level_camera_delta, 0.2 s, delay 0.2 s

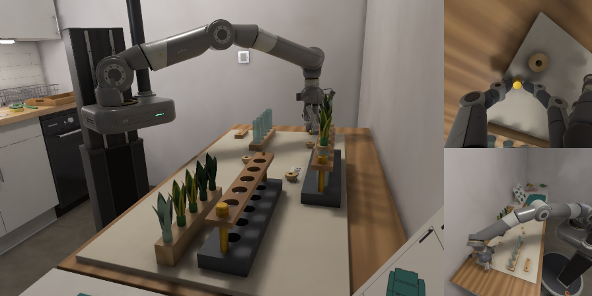R 360 341 1280, 1 100 -5, 13 -5 -99, 22, tips 0 -25 176, 30 125 157, 0 21 178, -30 125 157. Camera 380, -2 30 95, 100 5 0

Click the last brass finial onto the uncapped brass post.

R498491501500500500481t500506498i500496504m500488496r500496504
